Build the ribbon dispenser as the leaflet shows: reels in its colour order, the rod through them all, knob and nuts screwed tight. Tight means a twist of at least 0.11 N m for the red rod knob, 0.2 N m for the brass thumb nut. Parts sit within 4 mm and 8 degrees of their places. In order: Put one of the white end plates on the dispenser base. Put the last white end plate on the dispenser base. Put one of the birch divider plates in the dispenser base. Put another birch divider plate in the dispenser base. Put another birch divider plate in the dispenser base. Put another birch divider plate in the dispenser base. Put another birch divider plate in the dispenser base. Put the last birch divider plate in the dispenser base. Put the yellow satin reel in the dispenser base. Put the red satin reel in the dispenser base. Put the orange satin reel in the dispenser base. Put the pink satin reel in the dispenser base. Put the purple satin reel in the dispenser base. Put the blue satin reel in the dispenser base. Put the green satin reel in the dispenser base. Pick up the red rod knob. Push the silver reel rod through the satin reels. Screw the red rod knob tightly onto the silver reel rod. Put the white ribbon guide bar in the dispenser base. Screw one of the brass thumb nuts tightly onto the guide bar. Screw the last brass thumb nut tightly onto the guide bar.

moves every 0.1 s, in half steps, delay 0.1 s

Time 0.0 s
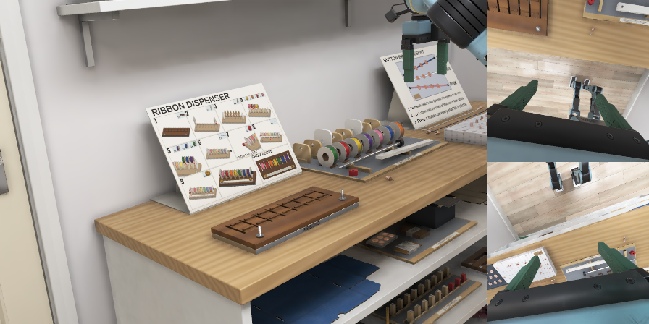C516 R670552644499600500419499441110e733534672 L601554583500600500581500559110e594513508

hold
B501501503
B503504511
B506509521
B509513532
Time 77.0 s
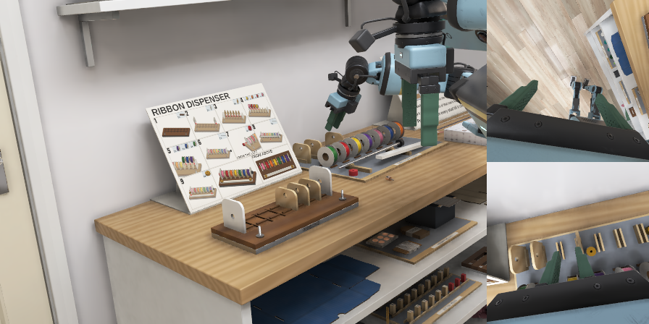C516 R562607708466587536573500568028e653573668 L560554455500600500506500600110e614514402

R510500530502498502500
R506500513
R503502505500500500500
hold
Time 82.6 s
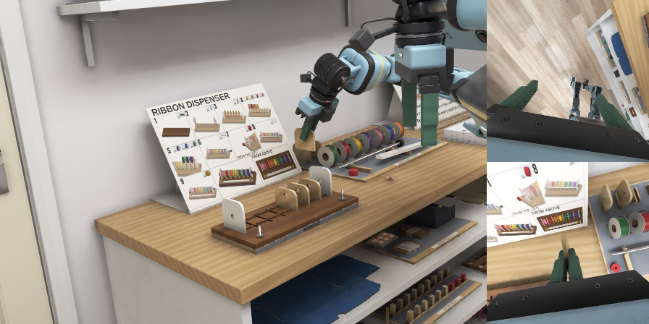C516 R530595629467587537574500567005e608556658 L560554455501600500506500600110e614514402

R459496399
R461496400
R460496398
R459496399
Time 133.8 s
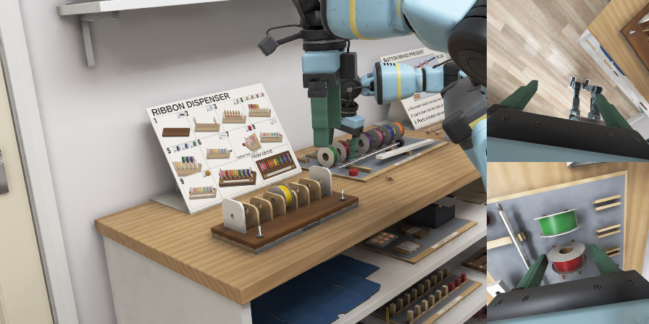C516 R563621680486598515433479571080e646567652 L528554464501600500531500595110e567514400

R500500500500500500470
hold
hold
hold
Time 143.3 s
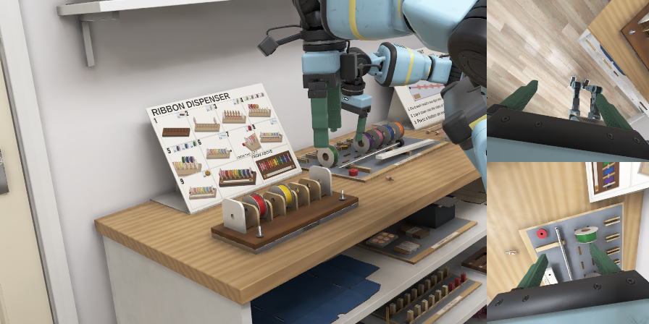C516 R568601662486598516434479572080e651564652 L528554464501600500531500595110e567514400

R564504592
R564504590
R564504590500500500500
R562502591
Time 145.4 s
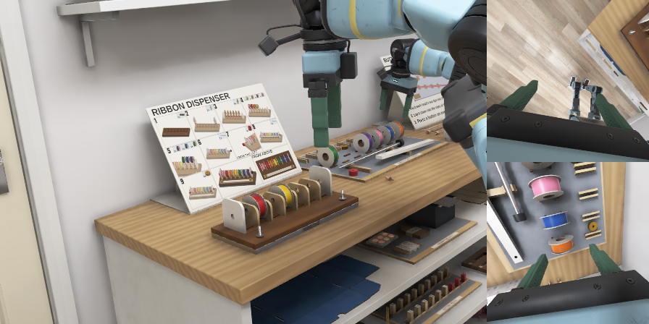C516 R618604732486598515433479571080e652564652 L528554464501600500531500595110e567513400

R503520496
R507540495
R507554493
R502558498
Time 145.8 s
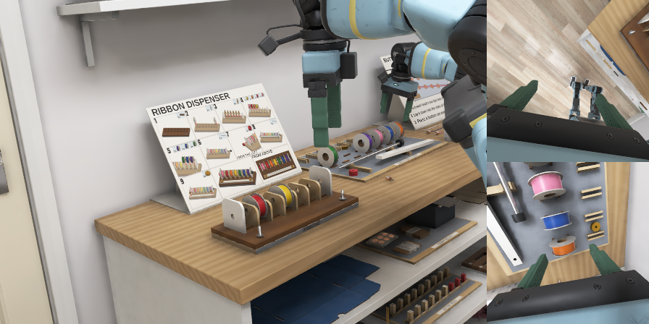C516 R619610731486598516433479571080e656567651 L528554464501600500531500595110e567513400

R497554504
R495540505
R495526503
R498512502
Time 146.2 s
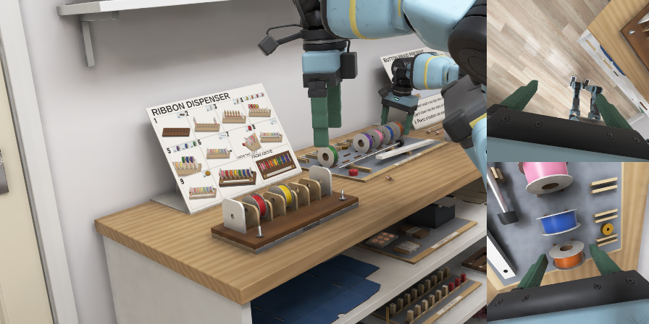C516 R618620731486598516433479571080e656569651 L528554464501600500531500595110e567513400

hold
R500500500
R500500500500500500470
hold
hold
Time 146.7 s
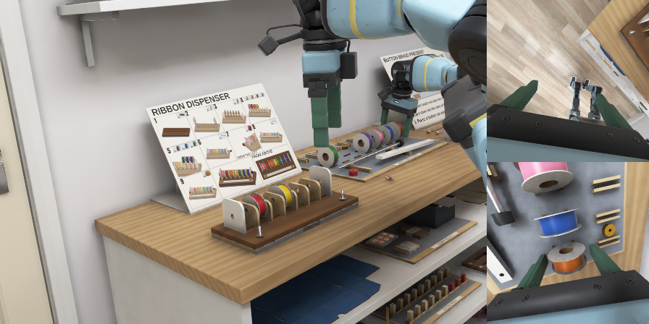C516 R618621732486598516433479571073e655569652 L528554464501600500531500595110e567513400

hold
R500498500
R500490500
R500476500
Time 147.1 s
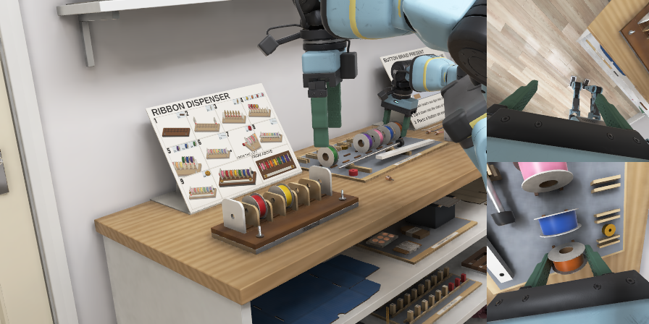C516 R618621732486598516433479571062e655569652 L528554464501600500531500595110e567513400

R498454500
R498436500
R500426500
R500430500
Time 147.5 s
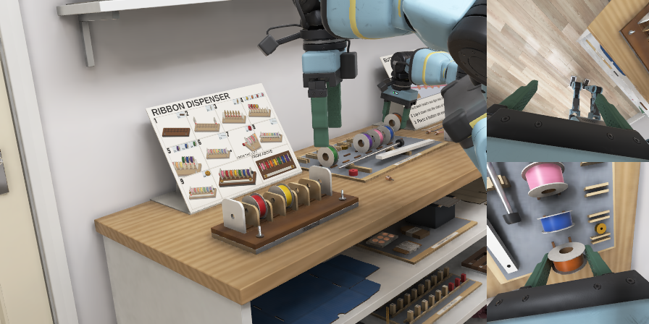C516 R618610732485598516433479571062e653566652 L528554464501600500531500595110e567513400

R500446500
R500468500
R500486500
hold
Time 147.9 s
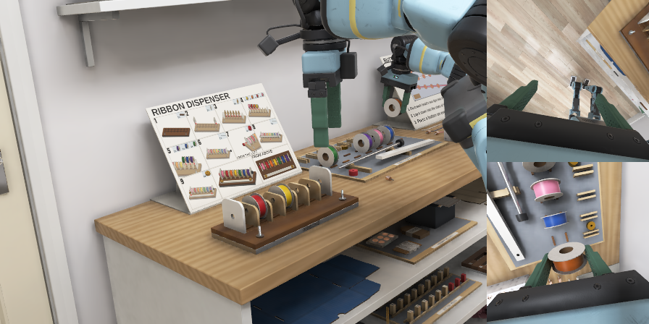C516 R618600731486598515433479571062e651563652 L528554464501600500531500595110e567513400

hold
R493500491
R487500480
R475498462
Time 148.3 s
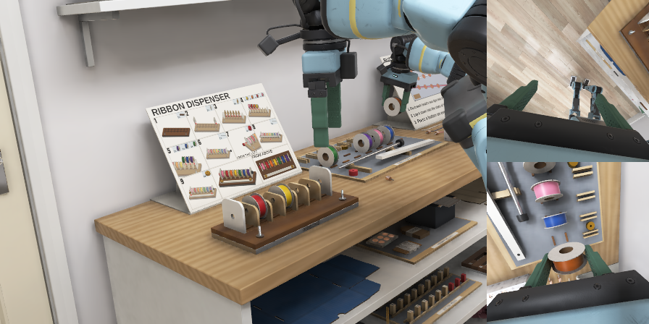C516 R617600731486598515433479571062e652564652 L528554464501600500531500595110e567513400

R463498444
R452500427
R443500415
R438498409
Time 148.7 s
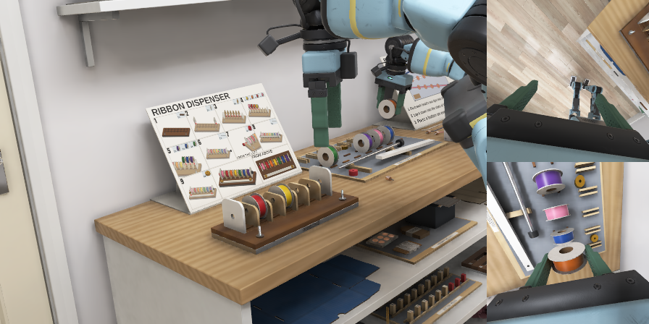C516 R608600717486598516433478571062e663568650 L528554464501600500531500595110e567513400

R436498406
R436498406496500499500
R438498409
R436498408
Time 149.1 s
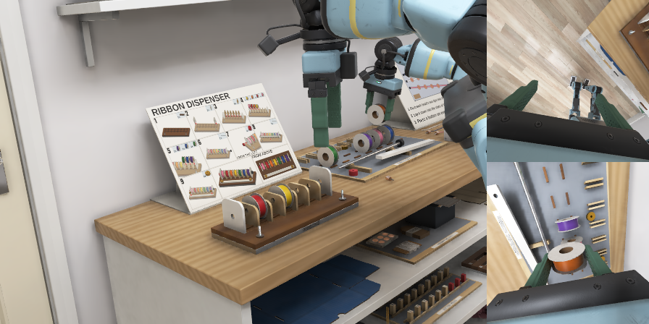C516 R595599698486598516433479571062e664568650 L528554464501600500531500595110e567513400

R436498408
R438496409
R436496408
R436498408
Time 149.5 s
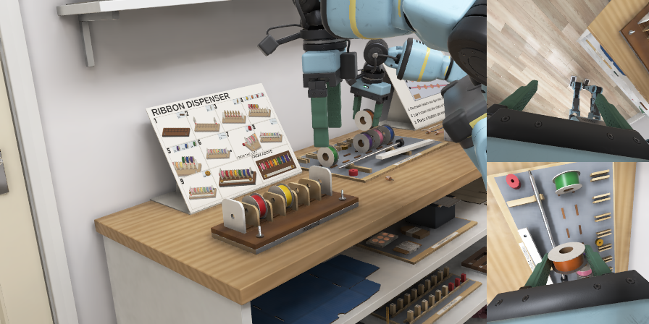C516 R581598678486598516433479571062e659567651 L528554464501600500531500595110e567513400

R438498411500502500500e455484506 Le500500500
R438498411
R438494411
R440500409
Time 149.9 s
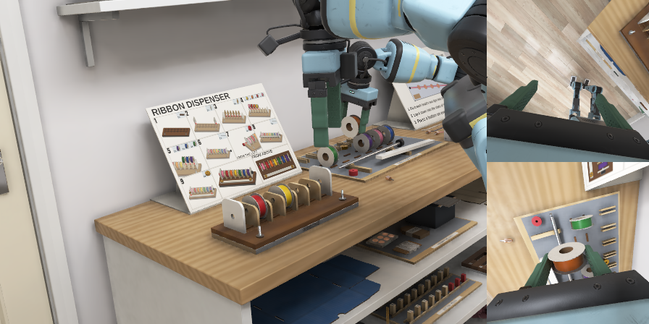C516 R567598659486598516434479572062e647564652 L528554464501600500531500595110e567513400

R438498409
R438496411
R438496409e423476489
R438498411
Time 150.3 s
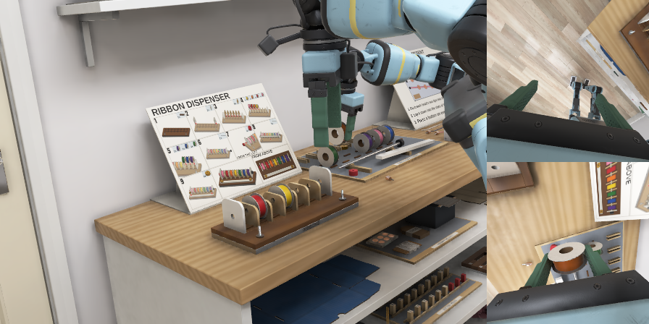C516 R553597639486598516434479572062e631560651 L528554464501600500531500595110e567513400

R438496411
R438498411
R438498411500502500500
R438498411e415478460
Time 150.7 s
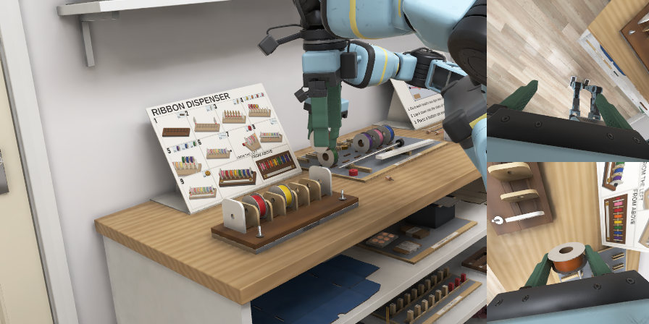C516 R539597619486598516434479572062e612556645 L528554464501600500531500595110e567513400

R438496411
R438496411
R436498410
R436498410
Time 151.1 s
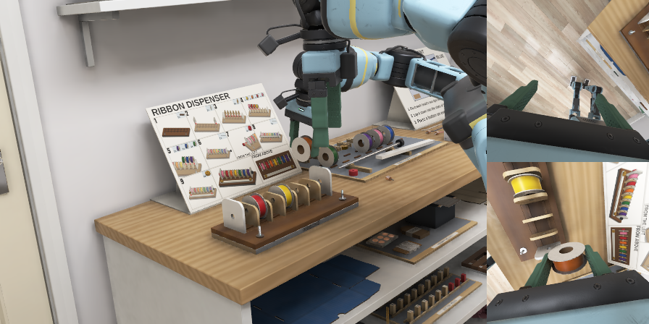C516 R526596600486598515434479573062e593553634 L528554464501600500531500595110e567513400

R438496411
R438496411
R439496413
R446498424
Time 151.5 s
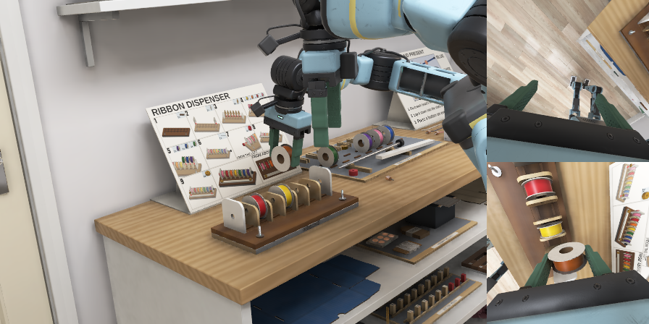C516 R512595580486598515434480573062e577551617 L528554464500600500531500595110e567513400

R458498440
R472498458
R481498473e484494470
R491500489e492494485
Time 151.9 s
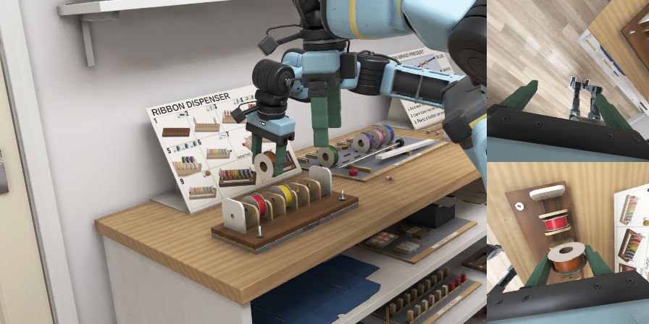C516 R503595568486598515434479573062e571551607 L528554464501600500531500595110e567513400

Re499492496
hold
hold
R500500500
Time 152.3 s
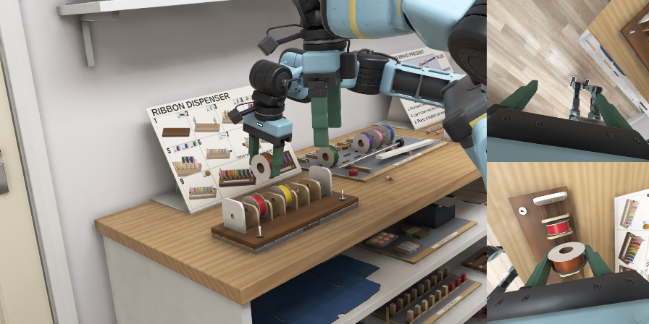C516 R503595567486598515434479572062e571550606 L528554464501600500531500595110e567513400

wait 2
R500508502502502500500
R500520502
R500536500502502498500
R502550502
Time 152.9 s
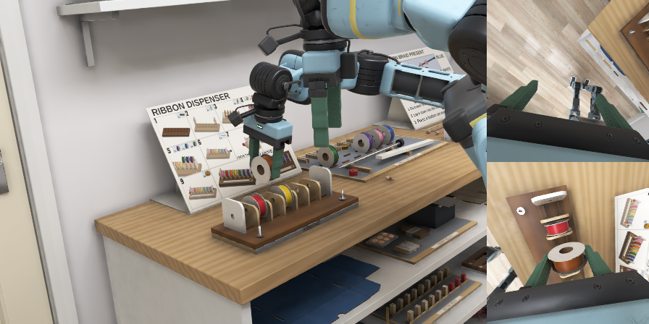C516 R503598567486598516435479573062e570552606 L528554464501600500531500595110e567513400

R500562500
R500566502
R500558500
R500542500
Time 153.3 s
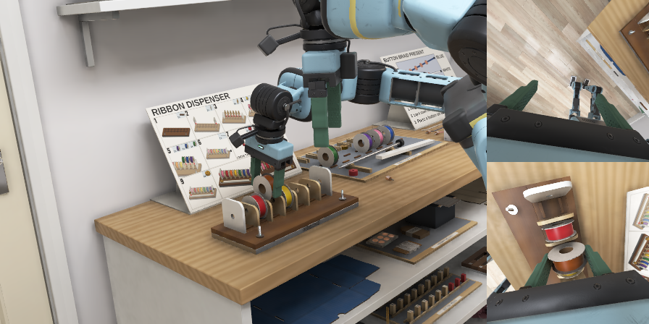C516 R503611568487598517435479573062e570558608 L528554464501600500531500595110e567513400

R500528500
R502520500
R500510500
R500504500
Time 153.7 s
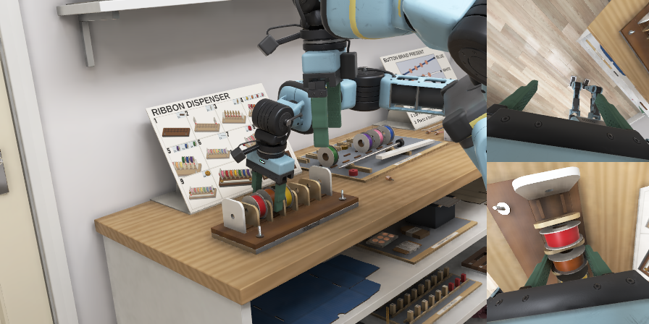C516 R503617568487598517435479573062e570561608 L528554464501600500531500595110e567513400

hold
hold
R500500500500500498515
R500500500500500498514
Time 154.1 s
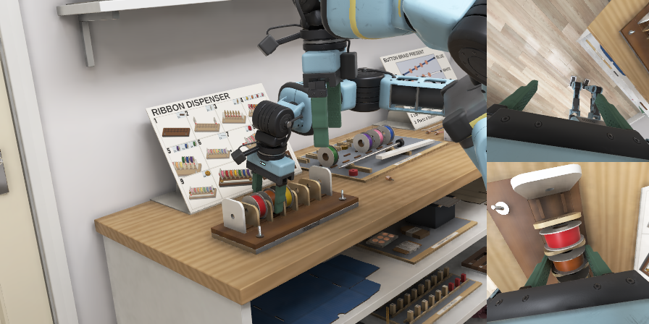C516 R503617568487598517435479573063e570561608 L528554464501600500531500595110e567513400

hold
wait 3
R500488500
R500476500
R500454502
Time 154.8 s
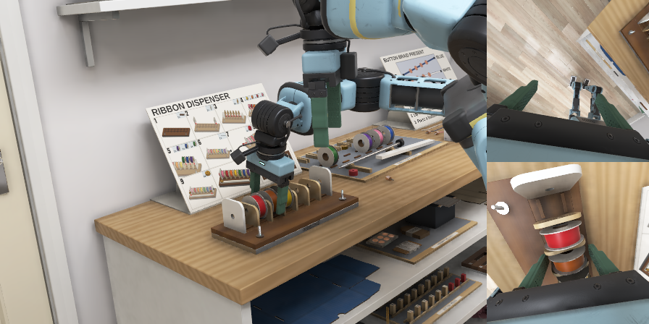C516 R503616568488598517435479573076e569561607 L528554464501600500531500595110e567513400

R501436504
R512424518
R523428536500500500504
R540456562
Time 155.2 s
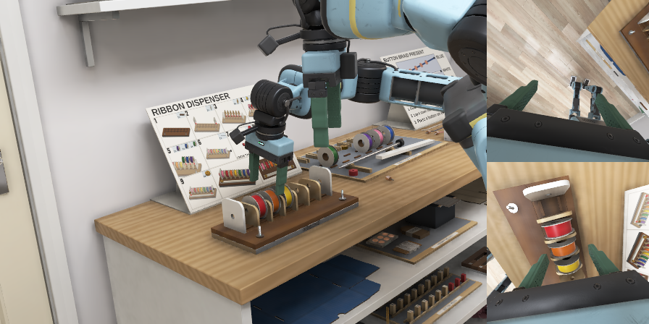C516 R505602570487598517435479573076e573553611 L528554464501600500531500595110e567513400

R553488582
R560504593500500500500
R560504593
R560504591
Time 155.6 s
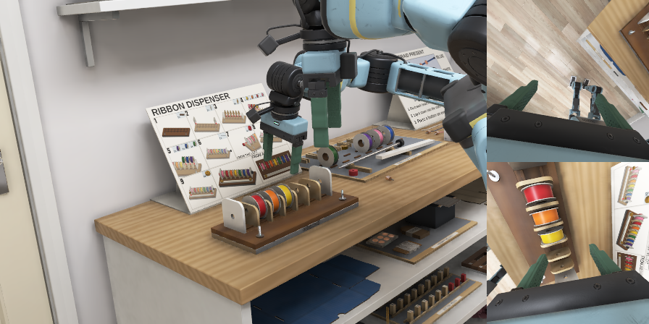C516 R516599588487598517435479573080e586553628 L528554465501600500531500595110e567513400

R560504591500498500500e580506568
R558506591e581506560
R558506591e581512554
R560504591e584514548
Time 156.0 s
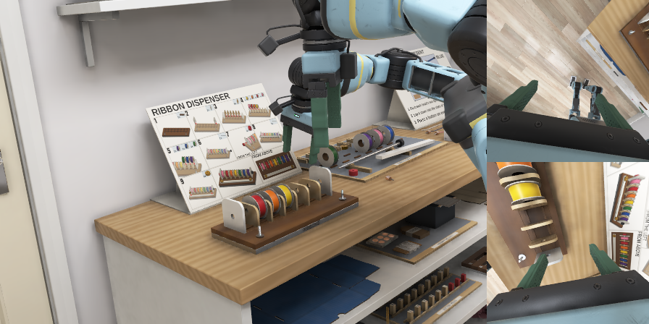C516 R529600608486598517434478572080e604555641 L528554464501600500531500595110e567513400

R560504591e585516542
R560506591498500498500e588516536
R558504591e587516530
R558504593500500500500e584518524
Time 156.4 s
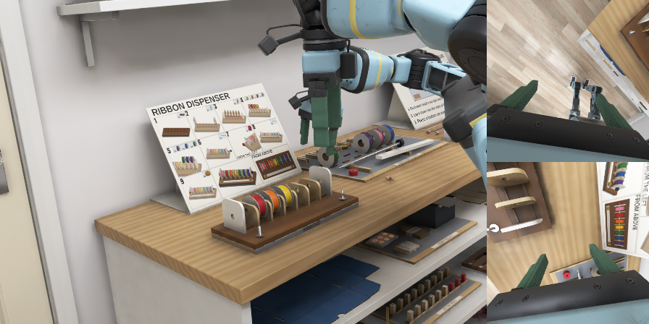C516 R540600625486598516434479572080e618558648 L528554464501600500531500595110e567513400

R558504593e580514517
R558504591500498500500
R560504591
R558504591500500500500
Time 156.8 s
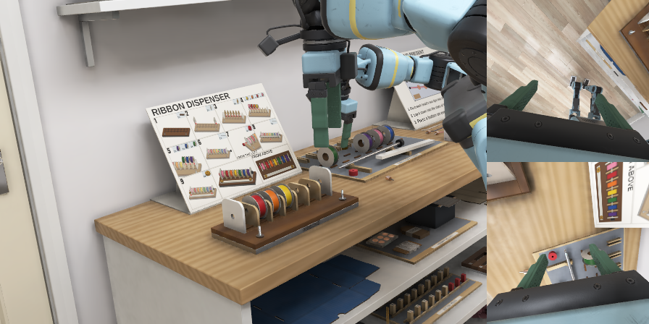C516 R555601648486598516434479572080e640562652 L528554464501600500531500595110e567513400

R558504593
R558504593500500500500
R558504591
R558504593
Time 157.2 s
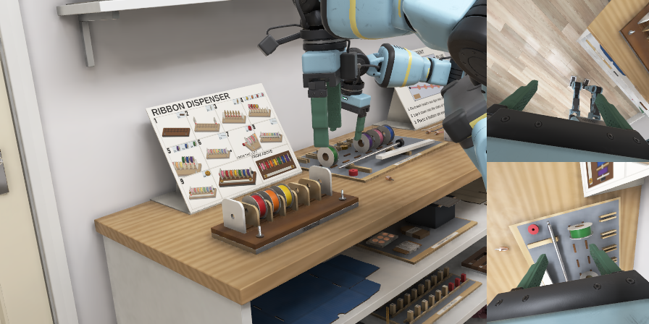C516 R568602668486598516434479572080e652566652 L528554464501600500531500595110e567513400

R558504593
R558506591500500500500
R558504591
R558504591
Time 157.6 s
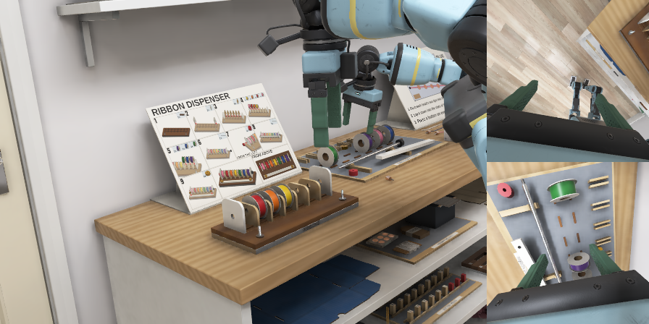C516 R581603688486598515434479572080e659568651 L528554464501600500531500595110e567513400

R556504591502498502500
R550504580
R542502564500500500500
R527502542
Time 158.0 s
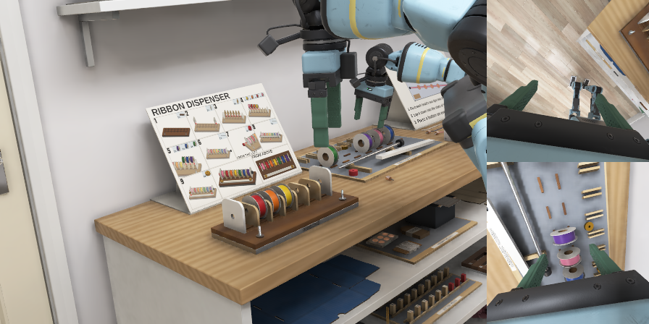C516 R593604706485598515433479571080e660568651 L528554464501600500531500595110e567513400

R517500527
R508500513
hold
hold
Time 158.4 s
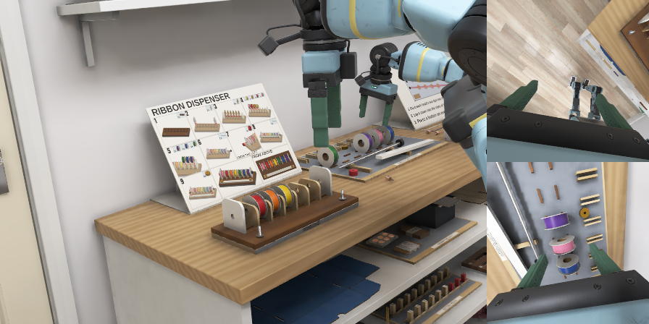C516 R596604711485598515433479571080e659568651 L528554464501600500531500595110e567513400

hold
hold
R500508498
R502520498
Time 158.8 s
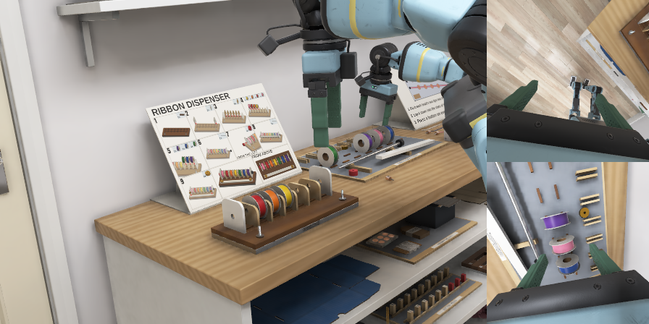C516 R596605711485598515433479571080e659568651 L528554464501600500531500595110e567513400

R505538497
R505552495500502500500
R500556498
R497552504
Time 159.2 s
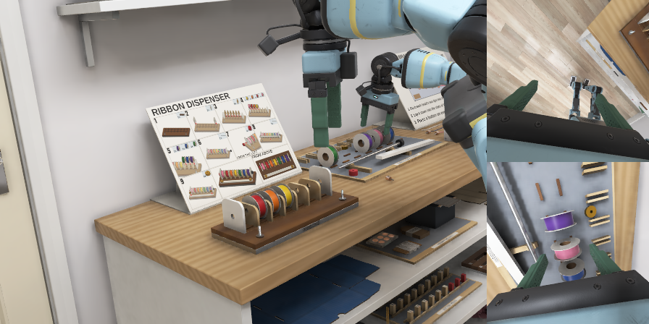C516 R597615710486598515434479572080e662569650 L528554464501600500531500595110e567513400

R495540505
R495526503
R498512502
hold
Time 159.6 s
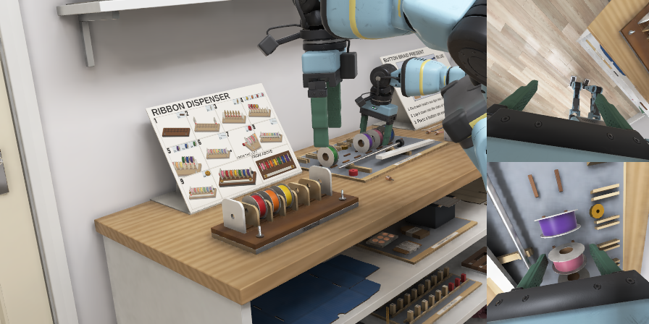C516 R596621711486598515434479572080e661570651 L528554464501600500531500595110e567513400

hold
R500500500500500500470
hold
hold
hold
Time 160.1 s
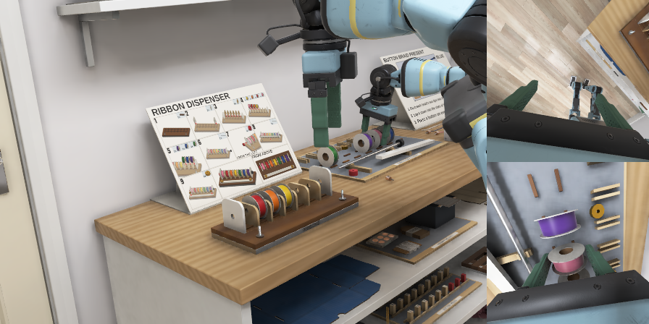C516 R596621711486598515434479572062e661570651 L528554464501600500531500595110e567513400

R500498500
R500488500
R500476500
R500454500
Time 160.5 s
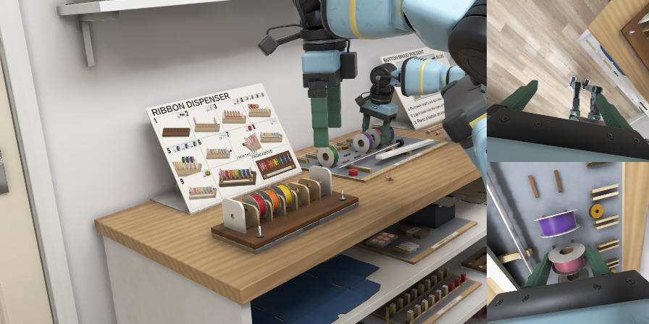C516 R596619711486598515434479572062e661569651 L528554464501600500531500595110e567513400

R500436500
R500428500
R500428500
R500446500
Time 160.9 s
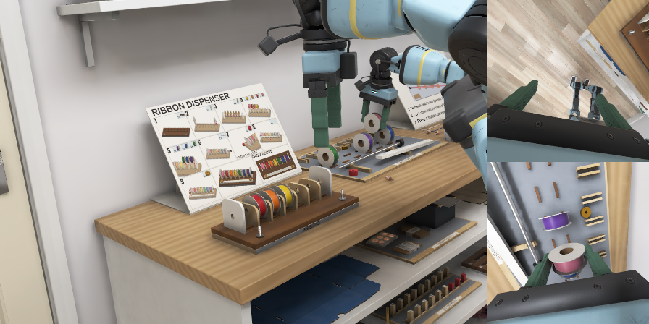C516 R596604711485598515434479572062e659568651 L528554464501600500531500595110e567513400

R500466502
R500486500
R500496500
hold
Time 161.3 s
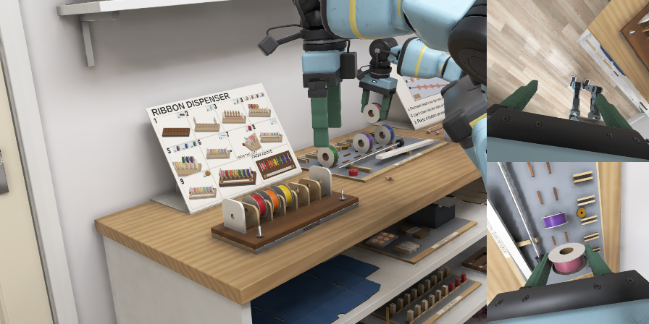C516 R596600711486598515434479572062e658567651 L528554464501600500531500595110e567513400

hold
R493500491
R485500480
R473498462
R463498444
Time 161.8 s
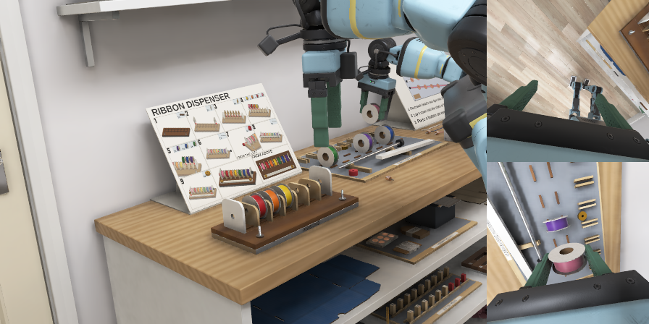C516 R593600707486598515434479572062e658567651 L528554464501600500531500595110e567513400

R450498424
R441498413
R438498407
R438498407
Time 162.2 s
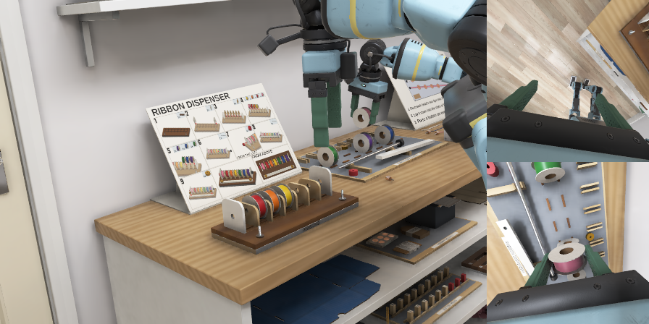C516 R582599692486598516434479572062e658567651 L528554464501600500531500595110e567513400

R438498409
R436496408e461488505 Le500500500
R438496409
R438496407
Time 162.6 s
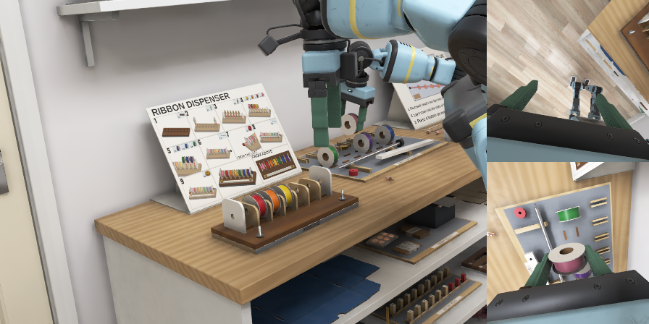C516 R567598669485598516434478572062e649565652 L528554464501600500531500595110e567513400

R438500407
R438498409
R436496408
R438496409e425486490
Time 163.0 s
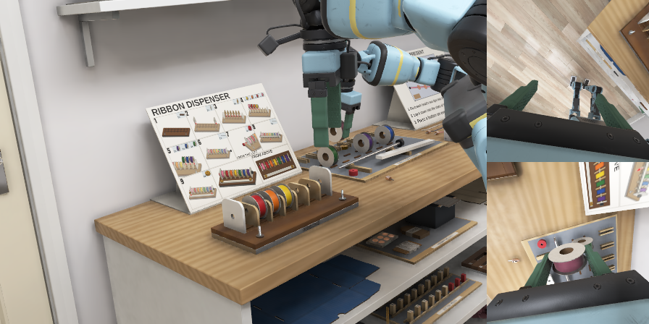C516 R555598652485598516434479572062e639564652 L528554464501600500531500595110e567513400

R438498409500500500500e423484485
R438498409e418482479
R438498409
R438496409500500500500
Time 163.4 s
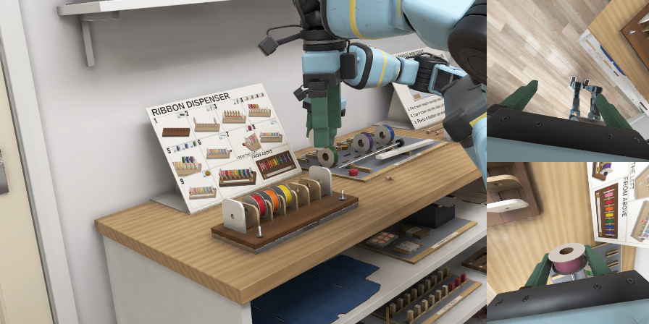C516 R539597629485598516434479572062e618561648 L528554464501600500531500595110e567513400

R438496409
R436498408
R436498408
R438496409
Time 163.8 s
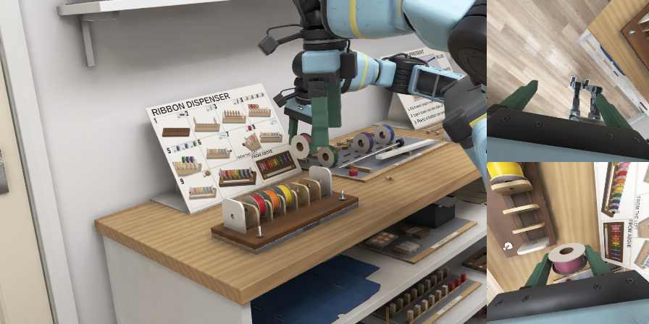C516 R525597609486598515434479572062e599559639 L528554464501600500531500595110e567513400

R438496409e424484439
R436496408
R436496408500502502500
R436498408
